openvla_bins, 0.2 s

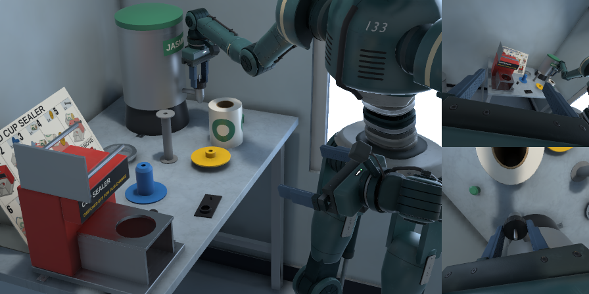R -69 -211 2359, 1 87 49, -63 39 -67, 42. L 144 40 1222, -72 -18 67, 64 -54 55, 110. Base. Camera 1114, -3 -88 -48

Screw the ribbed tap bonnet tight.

129 129 128 128 198 175 74 128 128 128 128 128 128 255 128 128 128
